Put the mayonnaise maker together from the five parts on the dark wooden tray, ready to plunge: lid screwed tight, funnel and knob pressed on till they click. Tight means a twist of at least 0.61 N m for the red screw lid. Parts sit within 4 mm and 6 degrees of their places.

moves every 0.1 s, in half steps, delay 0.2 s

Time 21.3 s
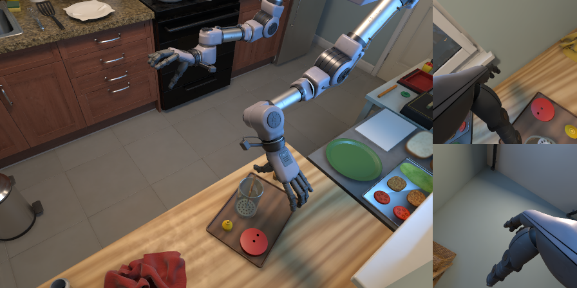C548 R470641461443544431469410469096t515488623i526605624m505606625r484606622l460602603e566634555 L561676370499600500440500580096t515537607i529368605m505366605r481367602l455375582e605617446

R563498563547446488500
R554514578558460482500
R542520591566474477500
R529522601566490477500
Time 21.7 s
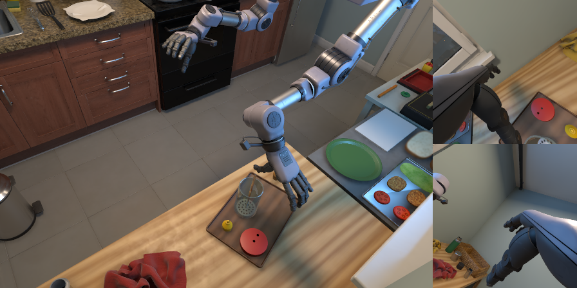C548 R485635470477560423490420441096t515488623i526605624m505606625r484606622l460602603e561633569 L561676370499600500440500580096t515537607i529368605m505366605r481367602l455375582e605617446

R517516603564504480500
R507508602560514482500
R502502596553520485500
R499496587545522488500
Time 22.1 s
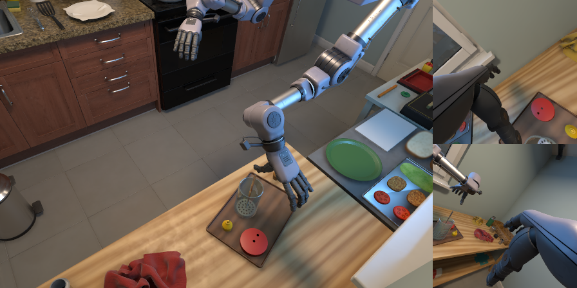C548 R492640488494588452489452413096t515488623i526605624m505606625r484606622l460602603e557630581 L561676370499600500440500580096t515537607i529368605m505366605r481367602l455375582e605617446

R500492575537524491500
R498490561530522496500
R500492544522516497500
R499494526514510498500
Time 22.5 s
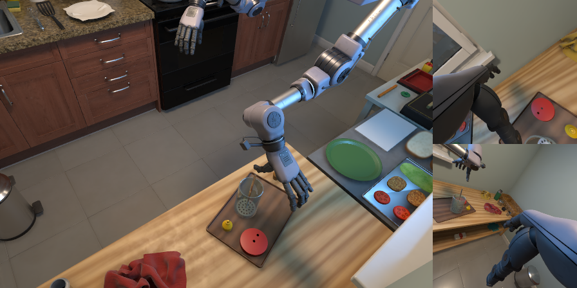C548 R493640511499599489469490405096t515488623i526605624m505606625r484606622l460602603e554626589 L561676370499600500440500580096t515537607i529368605m505366605r481367602l455375582e605617446

hold
R498498502
R500500500
hold
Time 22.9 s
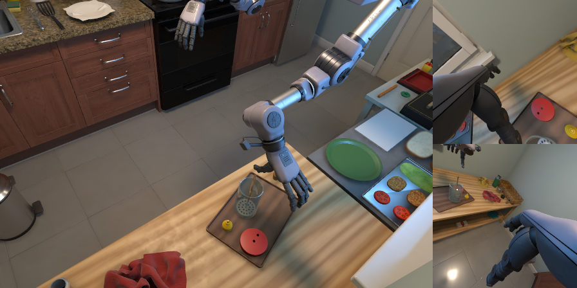C548 R493639518500600500461500408096t515488623i526605624m505606625r484606622l460602603e553626591 L561676370499600500440500580096t515537607i529368605m505366605r481367602l455375582e605617446

hold
hold
hold
B502497503
